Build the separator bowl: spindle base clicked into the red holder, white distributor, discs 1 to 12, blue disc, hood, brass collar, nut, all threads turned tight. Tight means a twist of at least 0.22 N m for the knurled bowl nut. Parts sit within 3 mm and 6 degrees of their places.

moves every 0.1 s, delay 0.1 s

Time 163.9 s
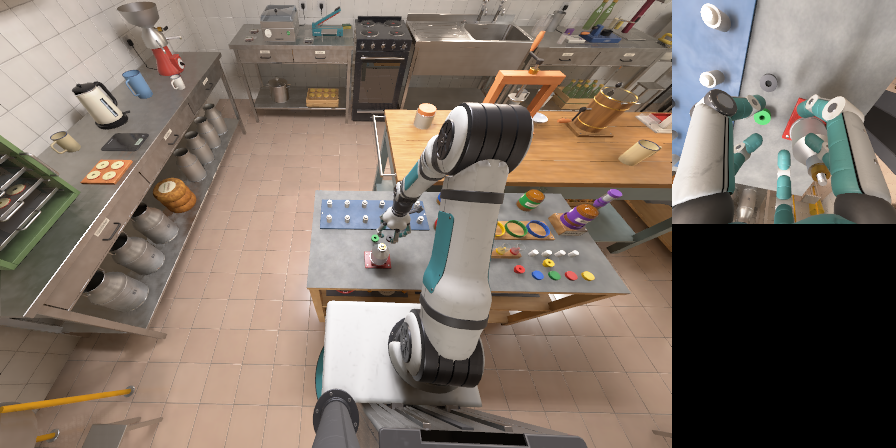C556 R558704375500600499444499417063t500454646i535489647m520528647r478530647l466489647e553553322

R506515508501493500500t500511500i496501500r503496500l503501500
R506515508500493500500t500501499i497501499m498498499r502497499l503501499
R506515508500493500500t500503498i491503497m495494497r505492497l508502497
R506516508501494500500t500503500i499500500m500501500r500499500l501500500
R506516507501494500500t500502501m501502501l498499501
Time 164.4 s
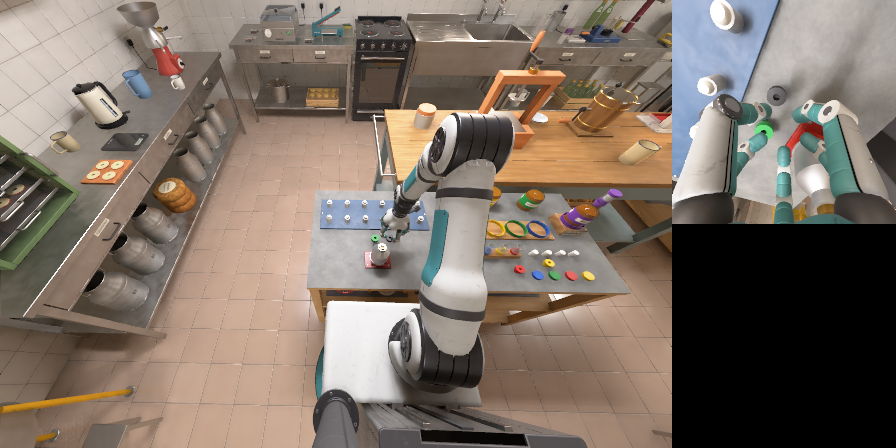C556 R560712380500600500455500411046t500464645i527491645m516523645r483523645l473491645e555561329

R506515507500493500500t500502501
R506514507500493500500t500500501i499500500m499499500r501499500l501500500
R505513506501495500500t500504499i494502498m496494498r505494498l507502498
R503511504501496500500t500502500i501500500m501500500r500501500l499500500
R502509501i503499501m502502501
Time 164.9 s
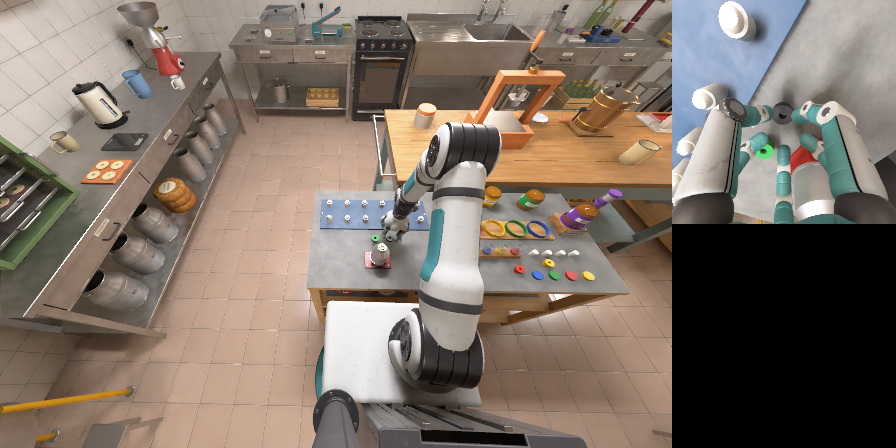C556 R563720384500600500465500406042t500468646i526491645m516522645r484522646l474491645e557568334

R502507501
R501505500
R500503499
hold
hold
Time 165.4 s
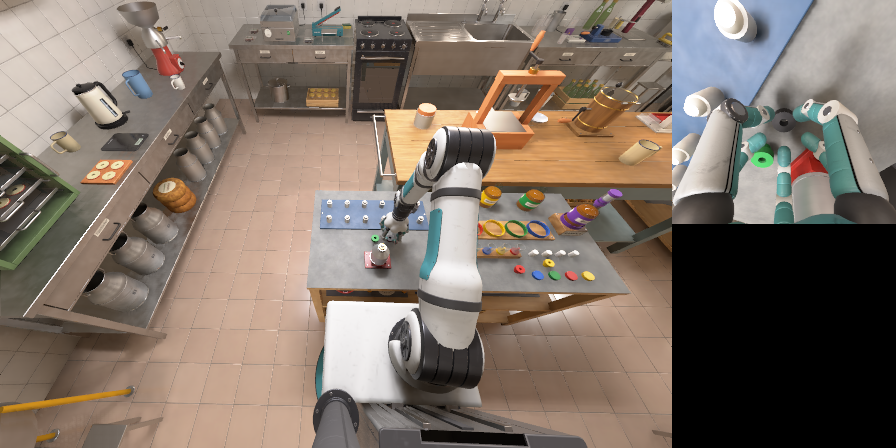C556 R563724385500600500466500406046t500469646i530490647m518525647r482526646l470490646e557571336

R501499499
hold
R501500499
R500506499
R500513500
R501517500
R501516500
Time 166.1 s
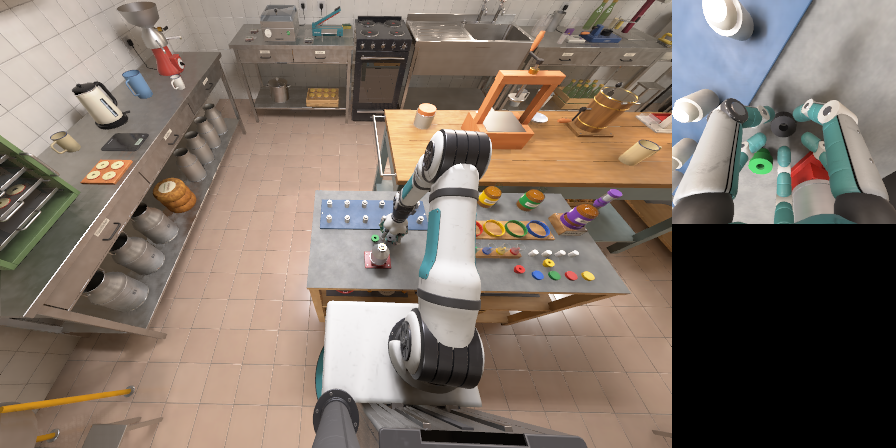C556 R563728385500600500466500406047t500469646i530490647m518525647r482526646l470490646e557574338

R501510499
R500503499
hold
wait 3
Rt500503500i497501500m498497500r501498500l502501500
Rt500507500i493502500m496494500r503495500l505502500
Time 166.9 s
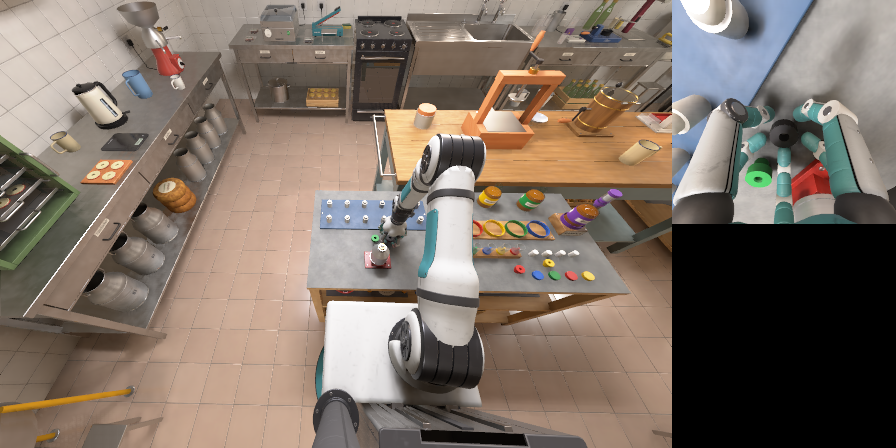C556 R563731385500600500466500406046t500469646i530490647m518525647r482526646l470490646e558577339

Rt500509500i490503500m494492500r505492500l509503500
Rt500505500i495502500m497496500r506492500l510503500
Rt500505500i495502500m497496500r503496500l504501500
Rt500501500i498501499m499498499r500499500
Rt500504498i492502496m495494496r503496497l505502497
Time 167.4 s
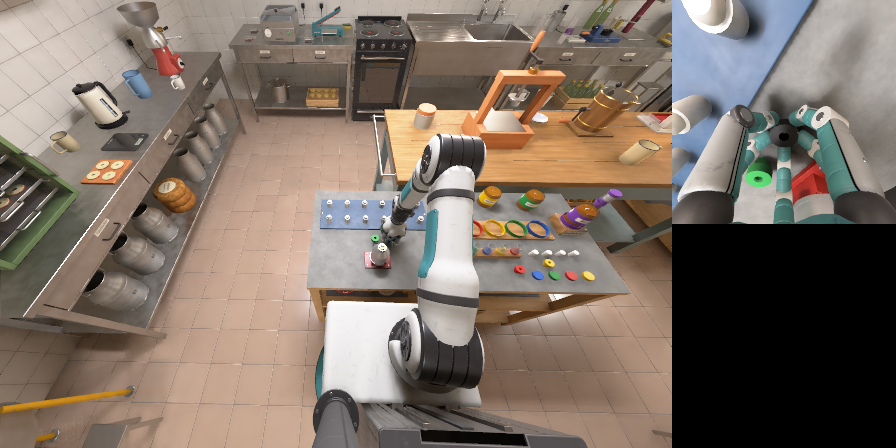C556 R563731385500600500466500406031t500477647i522493647m514519647r486519647l477493647e558577339

Rt500507496i488504494m492490494r506491495l511503495
R501495499i490503495m494491495r506492495l510503495
R501488499i491503496
R500477498
R498465496l509503496
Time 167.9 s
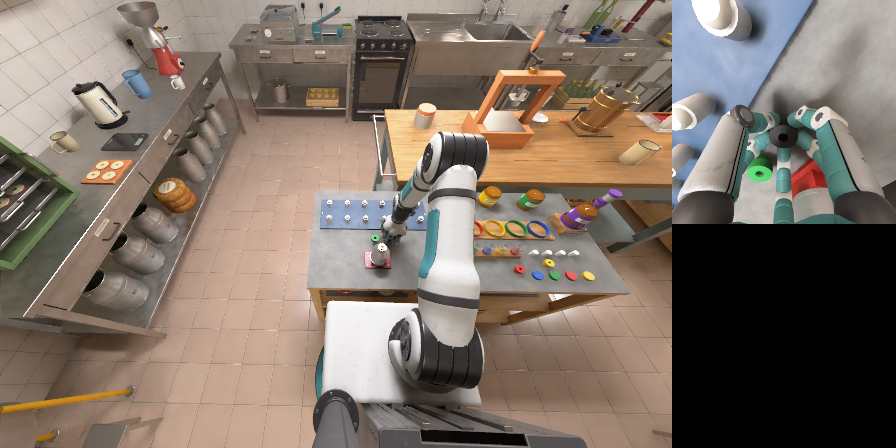C556 R564728385500600500466500406028t500478646i521493646m513518646r487518646l478493646e558576338

R495456491500499500500r505493496
R491453484500497500500
R488454480499496500500
R487455478499496500500t500507497i490504495m494491495r506492495l510503495
R486457476499496500500t500508496i488504494m493490494r507491494l512504494
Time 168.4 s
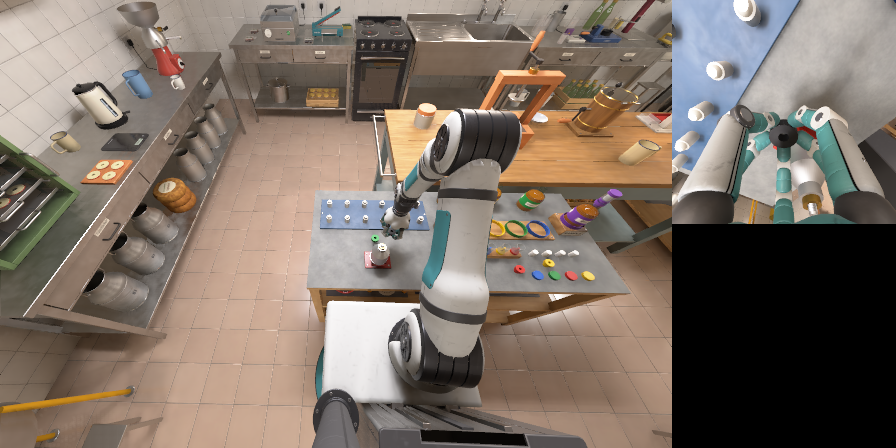C556 R559705378500600500470500405028t500478646i521493646m513518646r487518646l478493646e554558326

R484460472500496500500t500509495i487505493m492489493r507490493l513504493
R481469468500495500500r507490494
R479480464500495500500t500509496
R480490468499496501500
R486497476499498501500t500507497i489504495m494490495r506492496l510503495
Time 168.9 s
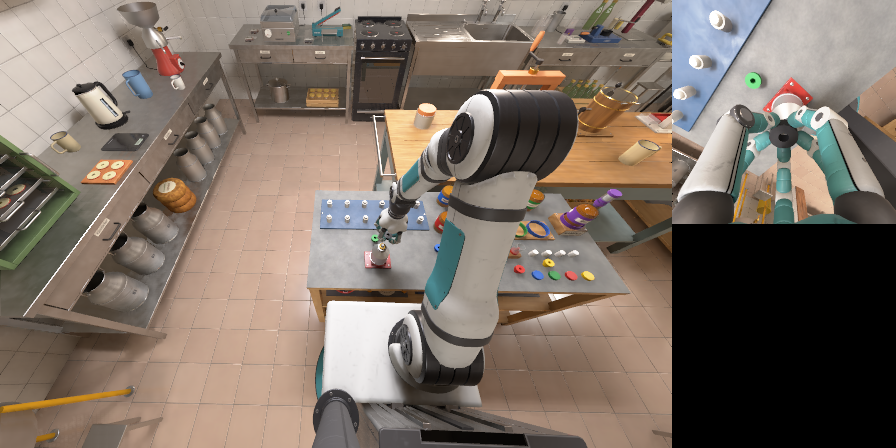C556 R549689362501600501478501402028t500478646i521493646m513518646r487518646l478493646e549542308

R493500486t500506497i491504496m495492496r504493497l508503496
hold
Rr505493496
hold
R501499499500499500500
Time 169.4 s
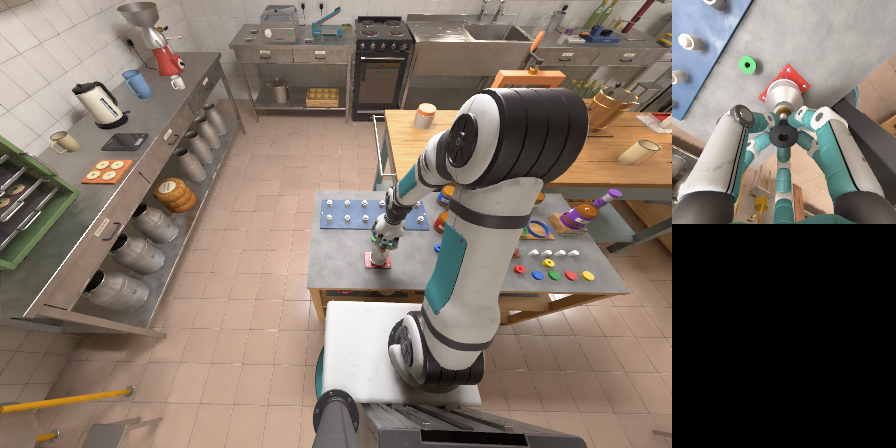C556 R546689357500600500479500402029t500478646i521493646m513518646r487518646l478493646e547540304

hold
hold
R501504499
R501509499
R501511499
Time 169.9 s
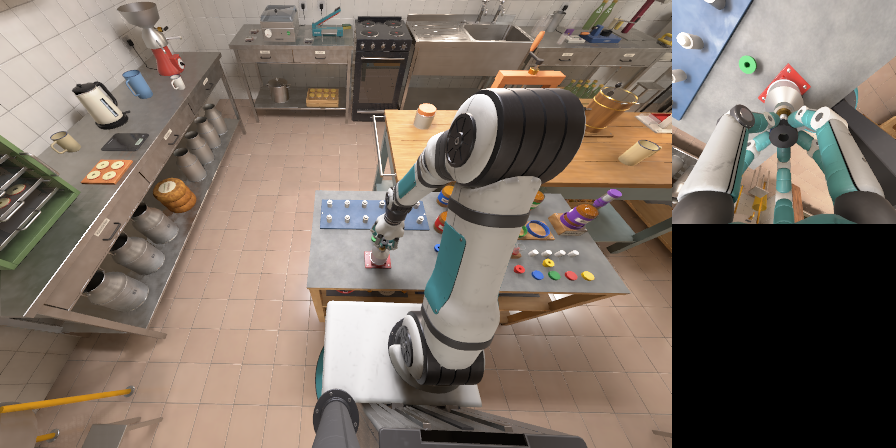C556 R546691358500600500480500402029t500478646i521493646m513518646r487518646l478493646e547540305

R501509499
R501507499
R501506499
hold
hold
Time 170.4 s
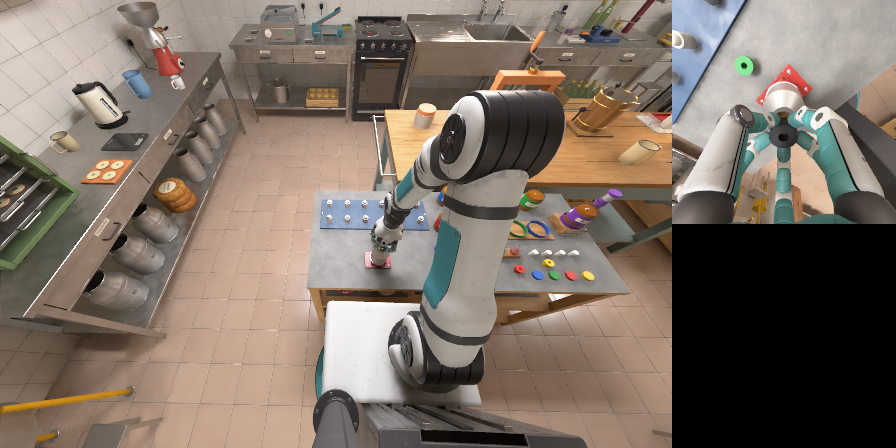C556 R546695357500600500480500402029t500478646i521493646m513518646r487518646l478493646e547543309

Rt500507497i490504495m495490495r506492496l511503495
Rt500506497i491503495m496491496r505493496l509502496
R501499499500504500500t500507497i489504494m494490495r506491495l511503495
R501499499500522500500t500508496i488505494m493489494r507490494l512504494
R501499499500542500500l513504494
R501499499500553500500
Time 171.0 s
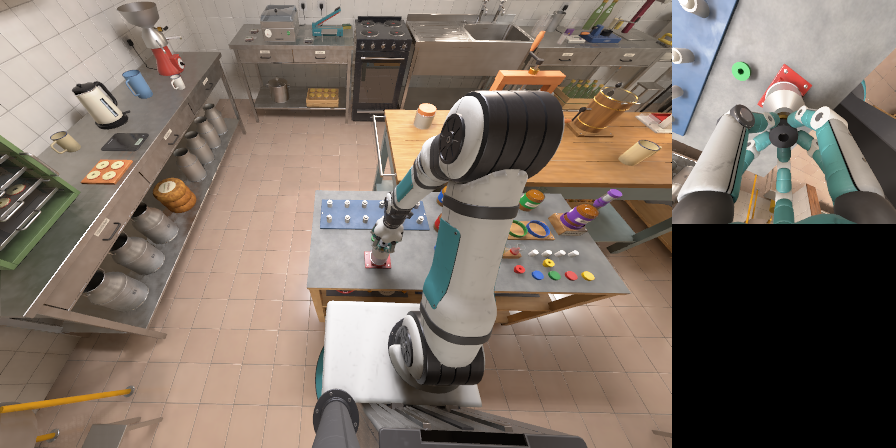C556 R546695357500600500459500409028t500478646i520493646m513518646r487518646l478493646e547543309

R502499499500554500500t500510495i485506492m491487492r508487493l515504492
R502499499500554500500t500512495i483507491m490485491r509486492l517504491
R501499499500555500500t500512494i483507490m490484490r510485490l518505490
R501499499500555500500
R501499499500554500500
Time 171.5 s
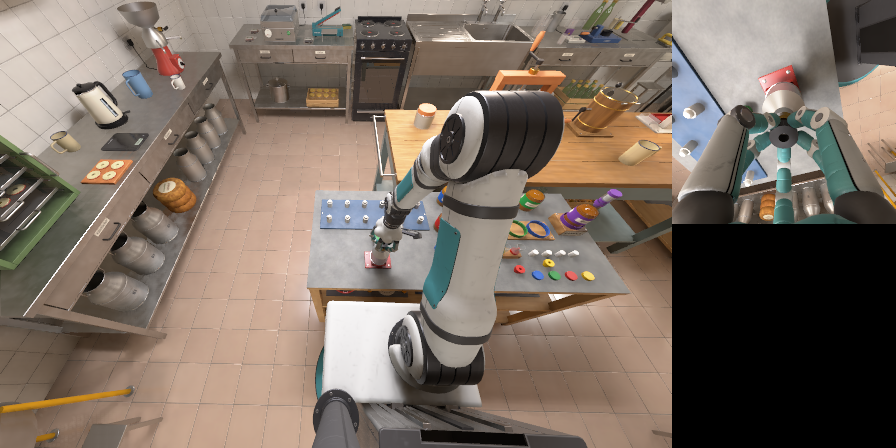C556 R546695357500600500401500484028t500479646i520493646m513518646r487518646l478493646e547543309

R501499499500554500500
R502499499500555500500
R502499499500555500500
R502499499500554500500
R502499499500554500500m489484490r509484491l517504491
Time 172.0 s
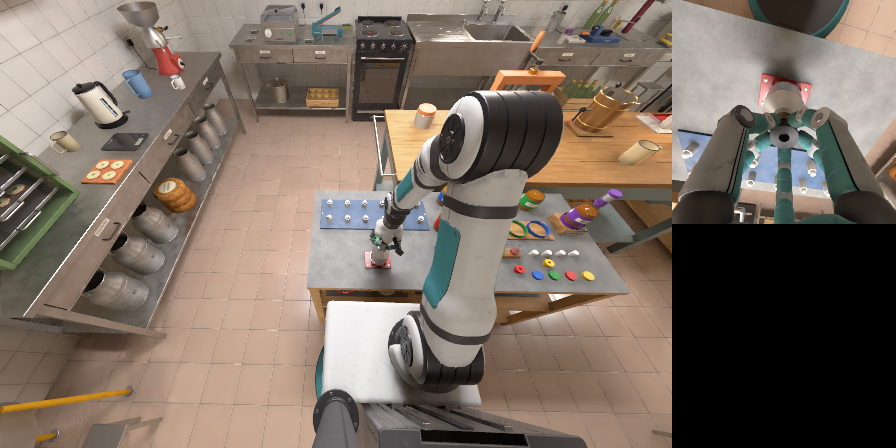C556 R546695357500600500433500574028t500479646i520493646m513518646r488518646l479494645e547543310

R502499499500555500500
R502499499500555500500
R502499499500554500500
R502499499500554500500
R502499499500555500500
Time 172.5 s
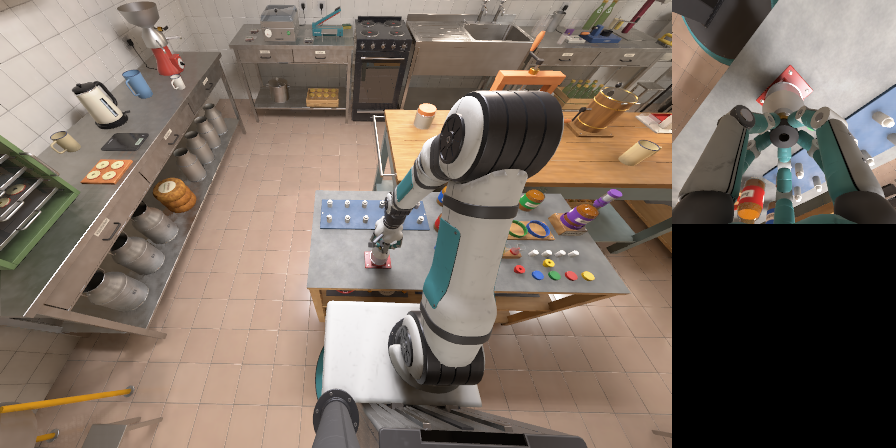C556 R546696357500600500526500597028t500479646i521493646m513518646r488518646l479493645e547543310

R502499499500555500500
R502499499500554500500
R502499498500554500500i483508490r508485491
R502499498500555499500
R502499498500555499500
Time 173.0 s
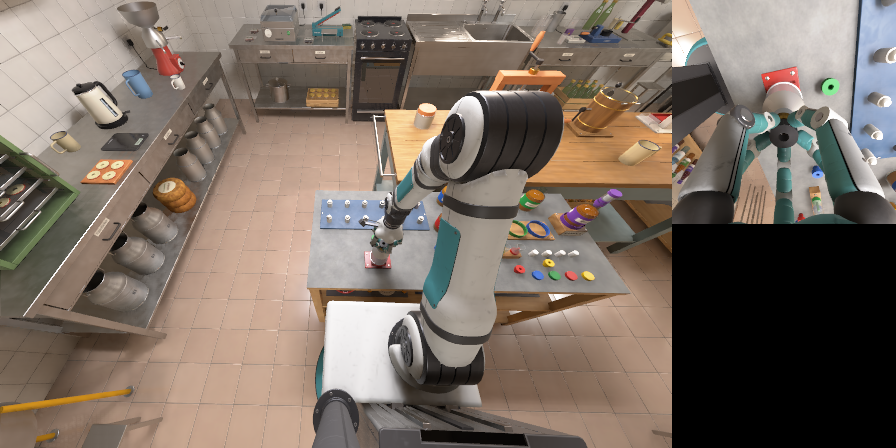C556 R546696357500600500595500531027t500478646i521493646m513517646r487517646l479493645e547543310

R502499498500554500500
R502499498500554500500
R501499499500555500500
R501499499500555500500
R501499499500554500500
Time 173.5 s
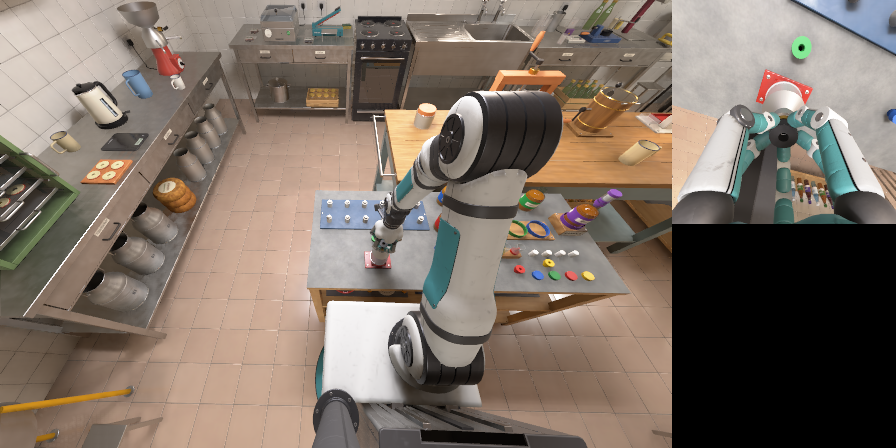C556 R546696357500600500577500436027t500478646i520493646m513517646r487517646l479493646e547543310

R501499499500554500500
R501499499500541500500
R502499499500520500500
Rt500511495i486508492m491487492r507488493l515504493
Rt500509495i488507493m493489493r506490494l513504494
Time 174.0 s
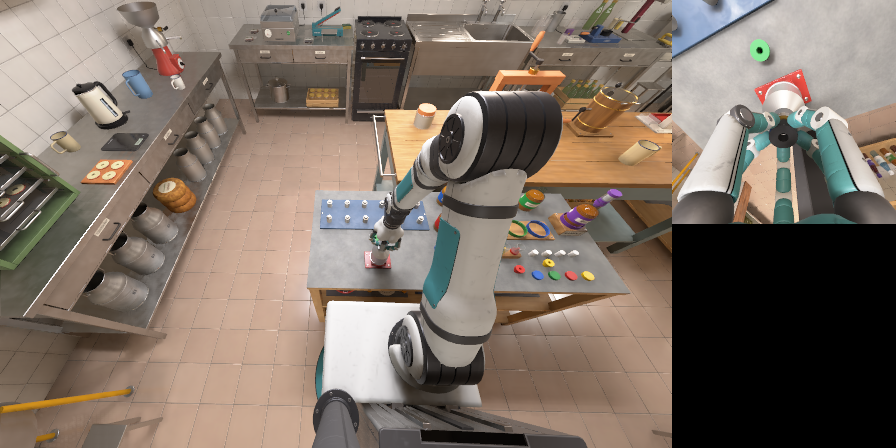C556 R546696357500600500521500402027t500478646i520493646m512517646r487517646l478493646e547543310

R501499499t500510495i486507493m492488493r507489494l514504493
R501499499500498500500t500505498i493503497m496494497r504494497l507502497
R501499499500497500500t500500501i500499500m500499500r501500500l501500500
R501499499500483500500t500499500m501500500r500500499l499500500
R501499499500464500500i501500500m501500500r500500499
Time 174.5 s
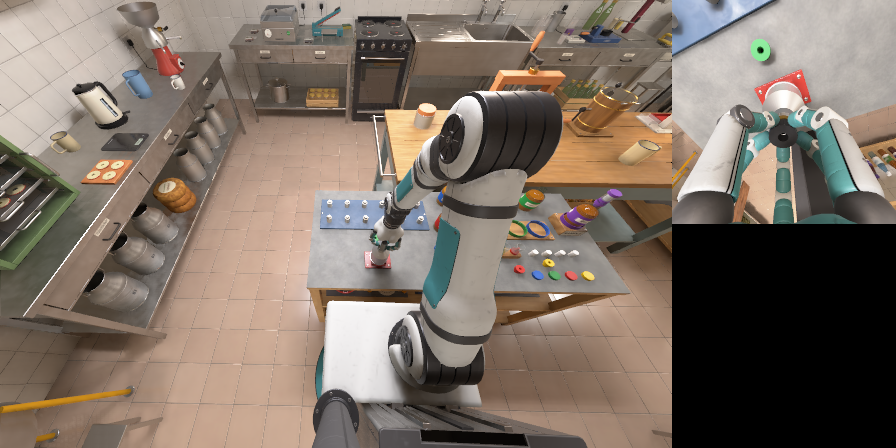C556 R546696358500600500525500403030t500477647i521493647m513519647r485518646l477492647e547543310

R501500499500451500500t500499499m501500499r500500499
R501500499500447500500t500499499i501500499m501501499r500501499l499500499
R501499498500446500500t500496499i503499499m503503499r498504500l496499499
R501499498500446500500t500496500i503498500m502503500
R501499499500446501500t500498500r499502500l498499500
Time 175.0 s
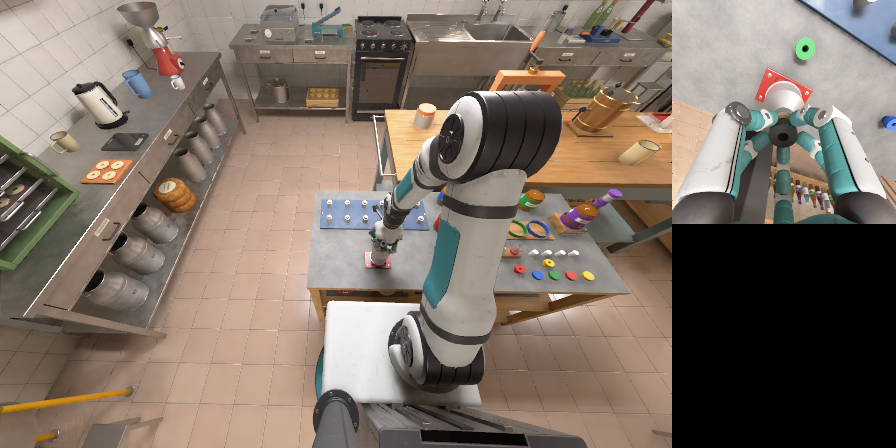C556 R546696357500600500592500460036t500473645i524492646m515521646r484521645l474491645e547543310

R501499499500446501500t500500501i503499501m501502501r500501501l500500501
R501499499500446500500t500500501m501502501r500501501l500500501
R501499499500446500500i502500500
R501499499500446500500t500499500m501501500r500501500
R501500499500446500500
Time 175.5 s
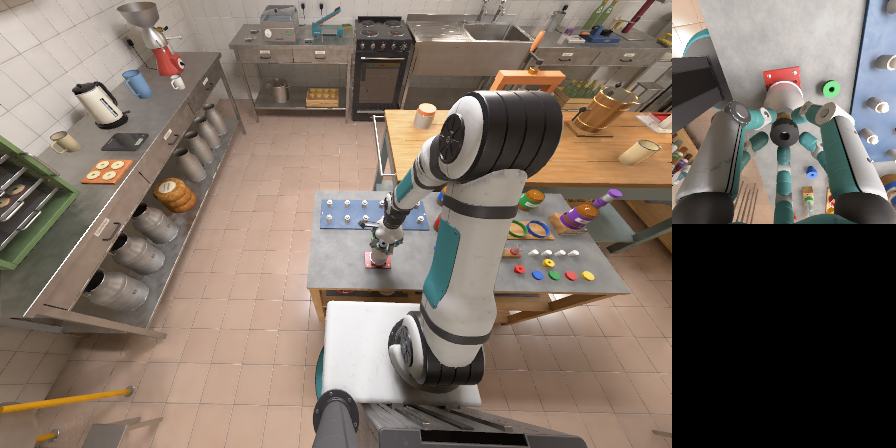C556 R547696357500600500584500555040t500472647i527491647m516523647r483523646l473491646e547543310

R500500499500446500500
R500499500500446501500l499500500
R501499500500446501500
R502499499500447500500
R501499499500447500500
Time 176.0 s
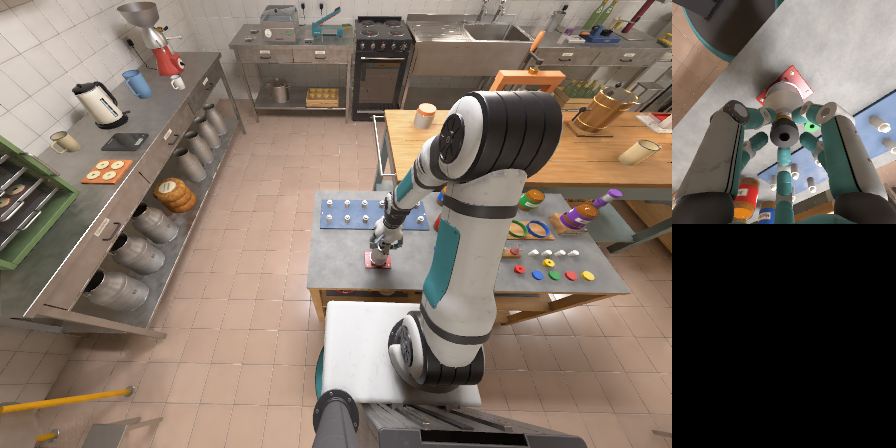C556 R546696357500600500500500600042t500471646i527491646m517524647r483523646l472491646e547543310

R500499499500446500500
R501499499501446500500
R501499499500446500500
R501499499500446500500
R501500499500446500500
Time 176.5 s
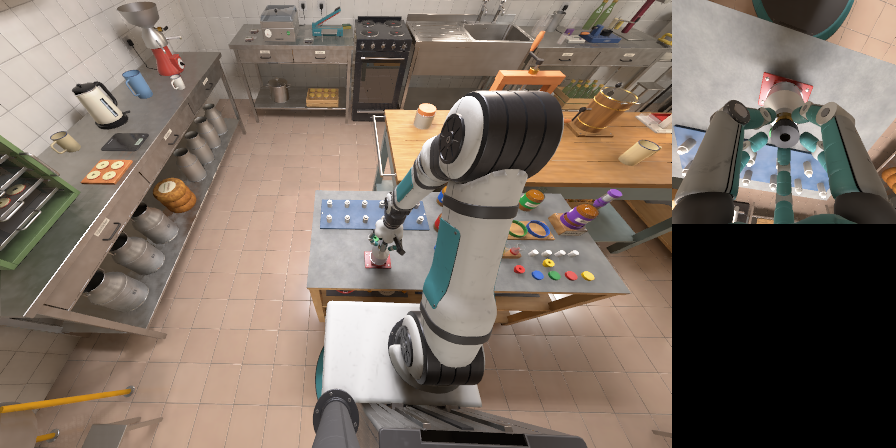C556 R546696358500600500417500555042t500471646i527491646m517524647r483523646l472491646e547543310

R501500499500446500500
R501499499500446500500
R500499499500447500500
R501499499500447500500
R501499499500446500500
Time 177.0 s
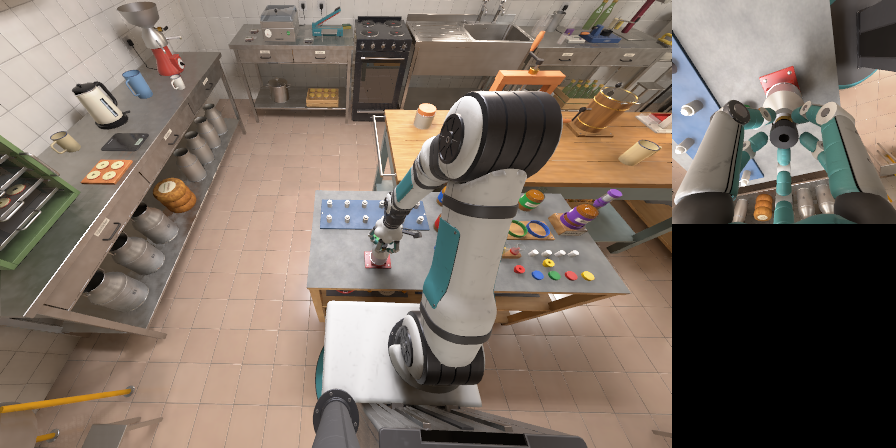C556 R546696357500600500408500462042t500471646i527491646m517524647r483523646l472491646e547543310

R501499499500446501500t500502500i498501500m499498500r501498500l502501500
R501499499500446501500t500505500i496501500m497496500r502497500l506502500
R501499499501452500500i496501500r502497500
R501499499501470500500t500505500i495501500m497496500r503497500l505502500
R500499498500495500500t500505500i495502500m497496500r503496500l505502500
